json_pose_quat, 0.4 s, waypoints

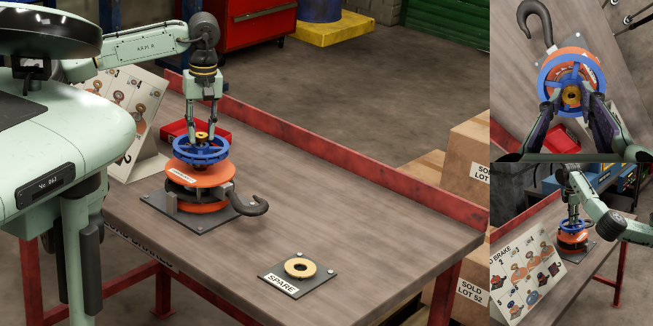R 664 0 193, 0 -1 -100, -71 71 0, 31. Base. Camera -752 -965 1009, 76 45 -46, 53 -84 5
{"arm": {"position": [0.664, 0.000, 0.193], "rotation": [0.002, 0.382, -0.924, 0.002], "gripper": 0.031}, "base": [0.000, 0.000, 0.000]}

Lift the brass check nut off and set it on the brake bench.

{"arm": {"position": [0.645, 0.033, 0.213], "rotation": [0.001, 0.249, -0.969, 0.003], "gripper": 0.000}}
